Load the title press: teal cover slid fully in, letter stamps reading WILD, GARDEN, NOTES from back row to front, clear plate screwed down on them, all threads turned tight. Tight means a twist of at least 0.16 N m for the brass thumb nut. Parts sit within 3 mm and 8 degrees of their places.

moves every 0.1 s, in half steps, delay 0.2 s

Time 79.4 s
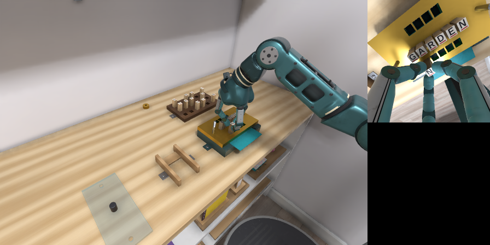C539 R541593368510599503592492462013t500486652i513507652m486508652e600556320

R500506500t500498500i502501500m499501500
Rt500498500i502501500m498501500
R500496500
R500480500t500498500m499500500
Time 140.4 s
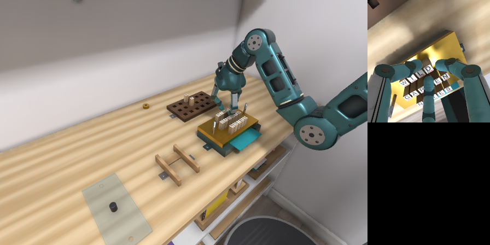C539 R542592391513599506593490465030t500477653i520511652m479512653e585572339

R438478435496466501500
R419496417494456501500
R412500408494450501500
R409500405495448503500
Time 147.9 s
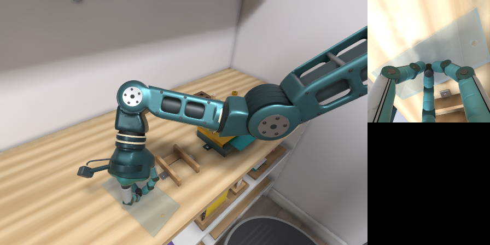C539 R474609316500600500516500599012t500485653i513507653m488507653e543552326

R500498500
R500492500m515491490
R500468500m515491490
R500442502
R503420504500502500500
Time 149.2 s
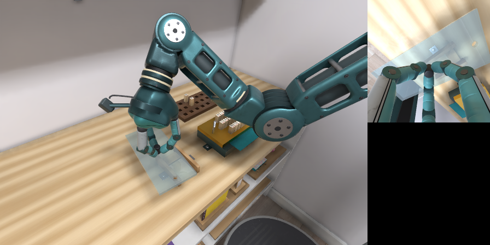C539 R489581330500600500552501586010t500487652i512507652m488507652e550558331

R588502582502566498500
R586502582502566500500
R587502584502566500500
R587502586500564498500
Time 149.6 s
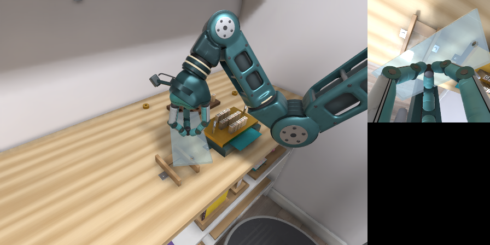C539 R505580344500600500581500558010t500487652i512507652m488507652e565566335

R587502584500564498500
R587502584502566498500
R585500583502564498500i485490490m515490490
R577500576502558498500i485490490m515490490
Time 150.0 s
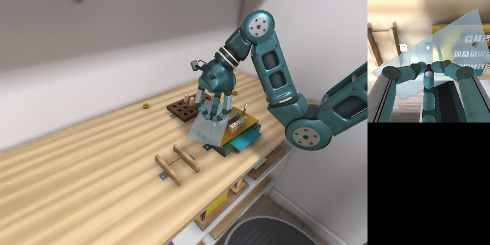C539 R525581364499600499600501510010t500487652i512507652m488507652e578570337

R566502564502550498500i485490490m515490490
R546502546502534500500i485490490m515490490
R528500529502522500500i486490490m515490490
R513500514i486490490m515490490
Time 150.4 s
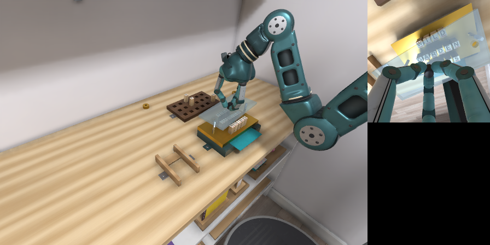C539 R540581378500600499596500471010t500487652i512507652m488507652e585572339

Ri486490491m515490491
Ri486490491m514490491
Ri486490491m514490491
R500500500i486490491m514490491
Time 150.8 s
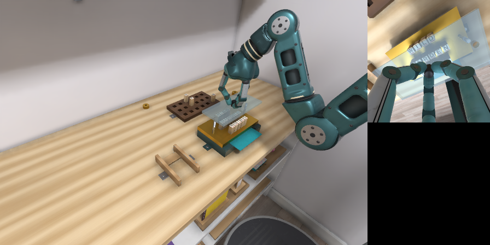C539 R543581380500600500594500465010t500487652i512507652m488507652e587572339

R502508500i486490491m515490491
R502516500i486490491m514490491
R500518500i486490491m514490491
R500516500i486490491m514490491
R500518500i486490491m514489491
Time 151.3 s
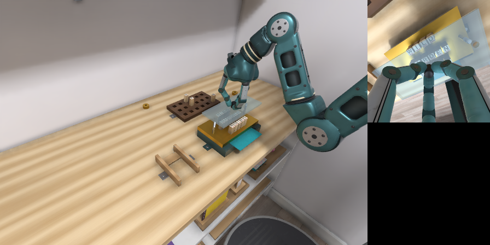C539 R543583380500600500594500465010t500487652i512507652m488507652e588573338

R500520500i486490491m514489491
R500518500i486490491m514489491
R502516500i486489491m514489491
R502512500i486489491m514489491
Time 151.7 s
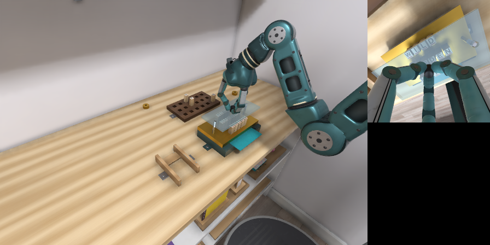C539 R543586380500600500594500465010t500487652i512507652m488507652e589573335

R500508500i486489491m514489491
R500504500i486489491m514489491
R500502500i486489491m514489491
Ri486489491m514489491
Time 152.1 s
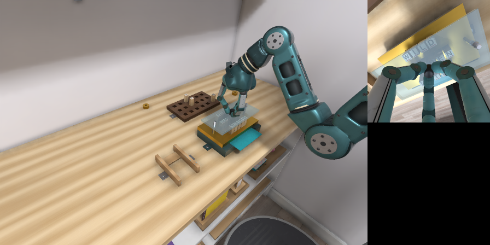C539 R543590380500600500594500465010t500487652i512507652m488507652e591574334

R500500500i486489491m514489491
Ri486489491m514489491
Ri486489491m514489491
Ri486489491m514489491
Ri486489491m514489491
R500500498i486489491m514489491
Ri486489491m514489491
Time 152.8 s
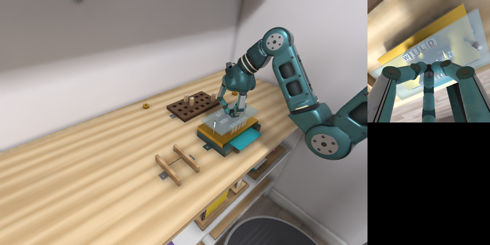C539 R543590380500600500594500465010t500487652i512507652m488507652e591574333

Ri486489491m514489491
Ri486489491m514489490
Ri486489491m514489490
Ri486489491m514489490
R500500500500498500500i486489491m514489491
Ri486489491m514489491
Ri486489491m514489491
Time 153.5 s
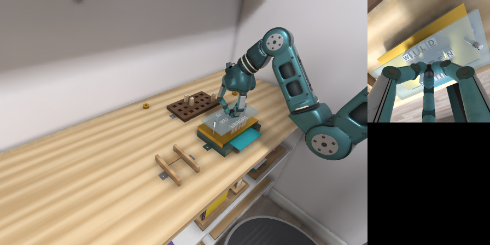C539 R543590380500600500594500465010t500487652i512507652m488507652e591574333

Ri486489491m514489491
Ri486489491m514489491
Ri486489491m514489491
Rt500510495i489491493m511491493
Rt500503499i496497498m504497498
Rt500499500i501500500m499500500
Rt500499500i501501500m499501500
Rt500498500i501501500m499501500
Rt500498500i502501500m498501500
Rt500494500i505503500m495503500
Rt500487500i510506500m489506500
Rt500479499i513508500m486508500
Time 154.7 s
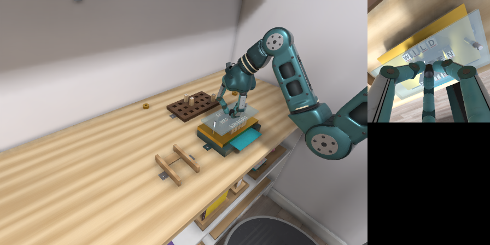C539 R543590380500600500594500466016t500484653i515508652m486508652e591574333

Rt500474498i516509500m484509500
Rt500479499i517510500m483510500
Rt500485500i518510500m479512499
Rt500488501i522512499m476514498
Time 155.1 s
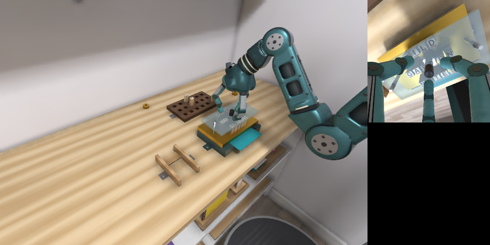C539 R543590380500600500594500466054t500460651i529517652m471516652e591574333

Rt500486501i525514498m475515497
Rt500488501i522513498m487507500
Ri507504500m497502501
Rt500497500i497499501m503498502
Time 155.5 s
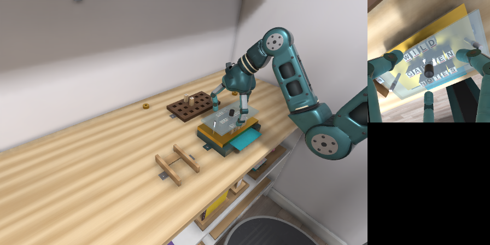C539 R543590380500600500594500466098t500445652i550529652m448530651e591574333

hold
hold
Ri498499500
hold
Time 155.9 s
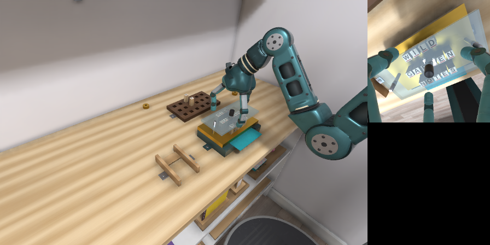C539 R543590380500600500594500466110t500438653i556532652m445532652e591574333

hold
R500498500
R500492500
R500486500
R500476500
R498470500
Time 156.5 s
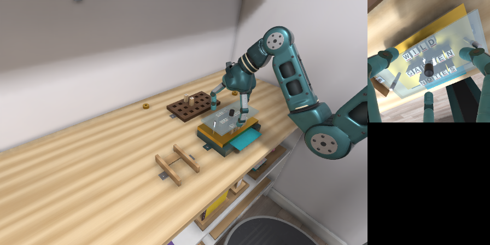C539 R543589380500600500594500466108t500438653i554531652m446531653e591574334

R487468507
R470472514
R444484526500502500500
R418496537
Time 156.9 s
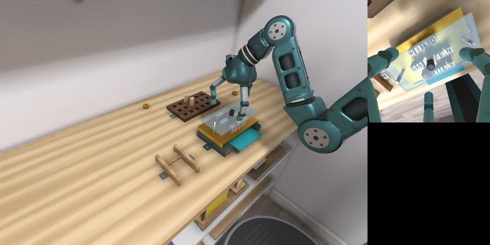C539 R541583381500600500594501466108t500438653i554531652m446531653e588573337

R399500545500504502500
R390500551
R388500552503504504500
R386500552503506504500
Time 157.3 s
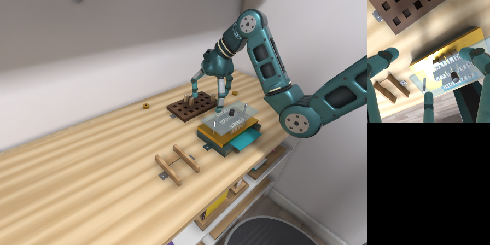C539 R524582389500600500593500464108t500438653i554531652m446531653e577568345

R386500552503506504500
R387500554503504504500
R387500554503504505500
R391504553503504505500
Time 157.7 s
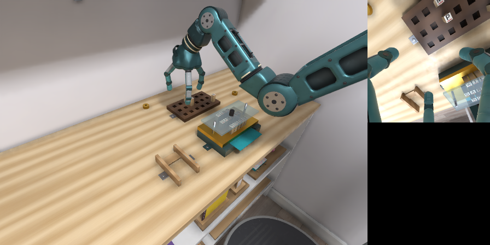C539 R500582400499600501592501461108t500438653i554531652m446531653e563558354

R401516545503504505500
R414528540
R433526532503504504500
R452512524
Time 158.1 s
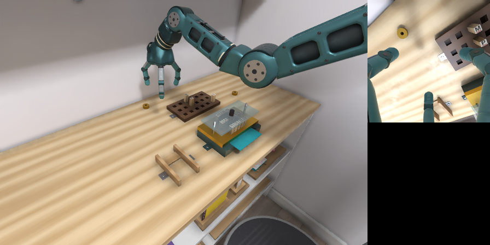C539 R479584410497600501591503458108t500438653i554531652m446531653e549543361

R472504514
R489500506
hold
R500500502500500502500
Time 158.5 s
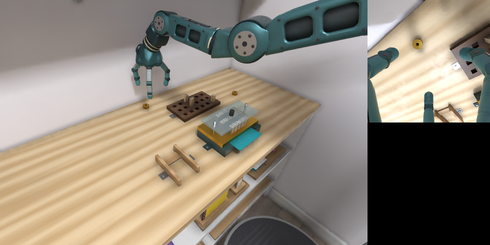C539 R470587414497600502590504457108t500438653i554531652m446531653e541529366

hold
hold
R500506500
R500518500e500518500
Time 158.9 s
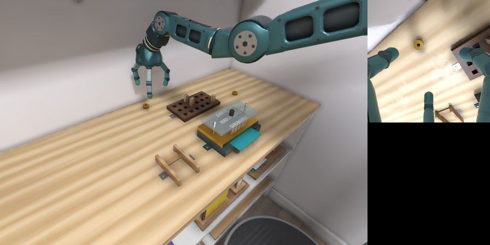C539 R470587415496600502590505457108t500438653i554531652m446531653e541529366

R500534500e500538500
R500548500e500550500
R500552500e500548500
R500550500e500544500
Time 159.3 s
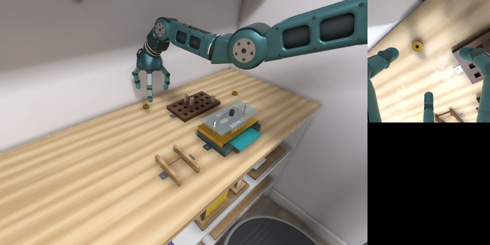C539 R470592415496600502590505457108t500438653i554531652m446531653e541533366

R500540500e500542500
R500522500e500532500
hold
R500500500
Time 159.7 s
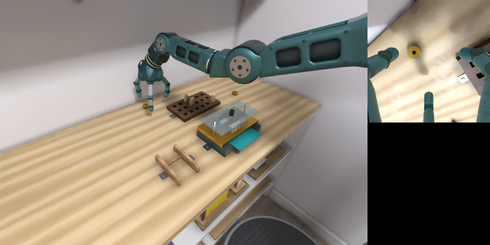C539 R470602415496600502590505457108t500438653i554531652m446531653e541542366

hold
hold
hold
R500514500
R500526500
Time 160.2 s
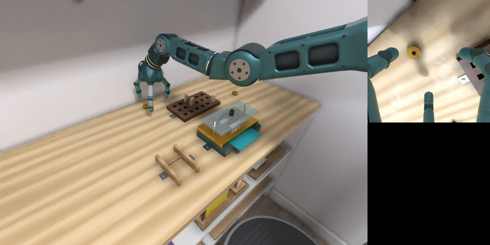C539 R470602415496600502590505457108t500438653i554531652m446531653e541544366

R500534500
R498532500
R500528500
R500518500500500502500
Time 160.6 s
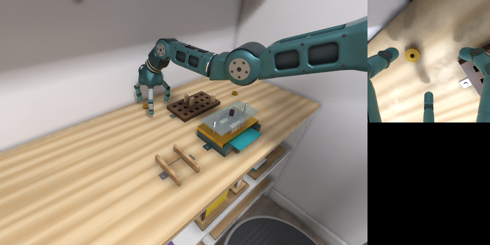C539 R470606415496600502590505457108t500438653i554531652m446531653e540543366

R500510500
hold
hold
Rt500502500i497498500m502499500
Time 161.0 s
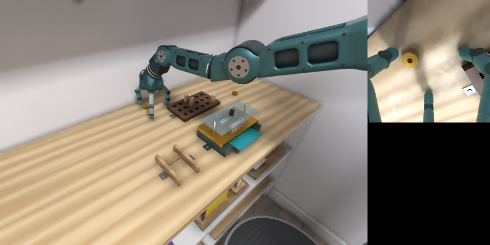C539 R470610415495600502590505457108t500438653i554531652m446531653e540542366

Rt500504500i495497500m504498500
hold
Rt500503500i495497500m504497500
Rt500502500i495497500m504497500
Ri495497500m504497500
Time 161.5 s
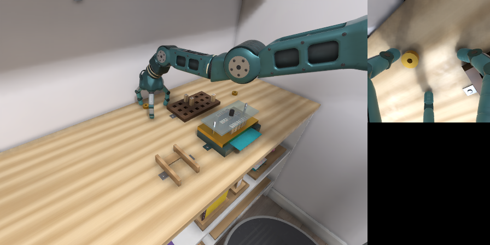C539 R470611415495600502590505457103t500440653i551530652m447530652e540542366

Rt500502500i495497500m504497500
Rt500503500i495497500m504497500
Rt500503500i496497500m504497500
Rt500504500i496497500m504497500
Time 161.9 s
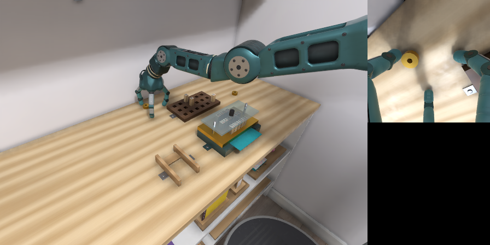C539 R470611415495600502590505457093t500443653i545526652m452528652e540542366

Rt500505500i496498500m504497500
Rt500505500i496498500m504497500
Rt500505500i496498500m504498500
Rt500505500i496498500m504498500
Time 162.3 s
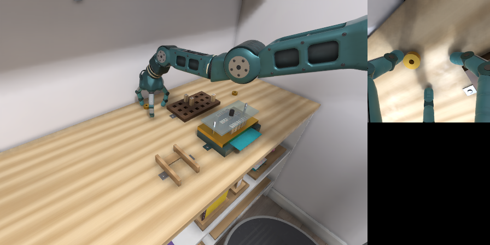C539 R470611415495600502590505457083t500447653i540523652m457525652e540542366

Rt500505500i496498500m504498500
Rt500505500i496498500m504498500
Rt500505500i496498500m504498500
Rt500505500i496498500m504498500
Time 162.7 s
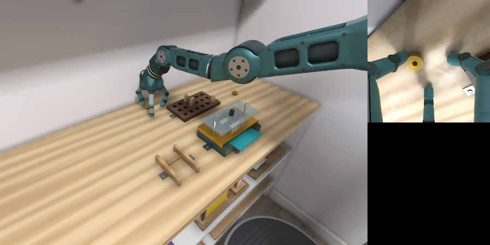C539 R470611415495600502590505457073t500453653i536521652m461523652e540542366

Rt500505500i496498500m504498500
Rt500505500i496498500m504498500
Rt500505500i496498500m504498500
Rt500506500i496498500m504498500
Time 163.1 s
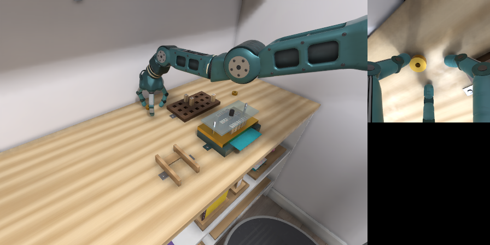C539 R470611415495600502590505457064t500457653i532519652m464521652e540542366

Rt500506500i496498500m504498500
Rt500506500i496498500m504498500
Rt500506500i496498500m504498500
Rt500506500i496498500m504498500
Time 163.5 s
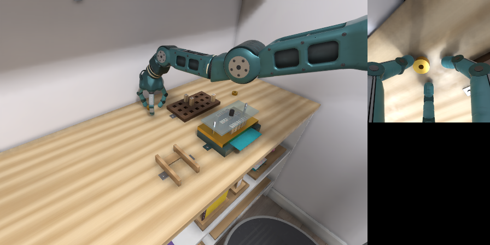C539 R470611415495600502590505457054t500463653i528516652m468518652e540542366

Rt500506500i496498500m504498500
Rt500506499i496498500m504498500
Rt500506499i496498500m504498500
Rt500506500i496498500m504498500
